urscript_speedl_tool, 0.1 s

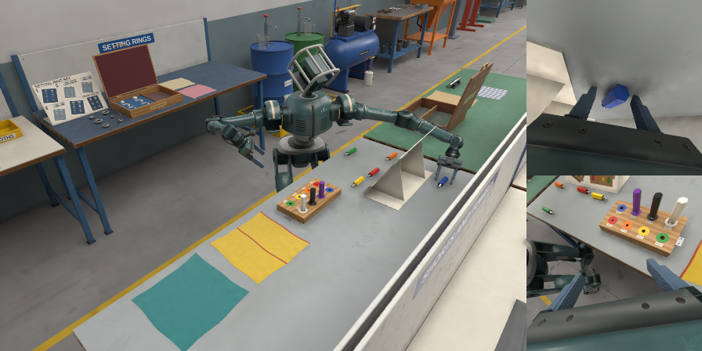R -32 890 1522, 71 71 0, -2 2 -100, 110. L 891 1053 1541, -37 73 -58, 84 1 -54, 61. Base. Camera 1889, -2 54 84, 100 3 0

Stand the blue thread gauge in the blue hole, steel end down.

speedl(in_tool([0.000, 0.000, 0.000, 0.00, 0.00, 0.00]), a=5) # right
rq_move(0) # right
speedl(in_tool([0.000, 0.000, 0.000, 0.00, 0.00, 0.00]), a=5) # left
rq_move(207) # left
set_base([0.000, 0.000, 0.00])
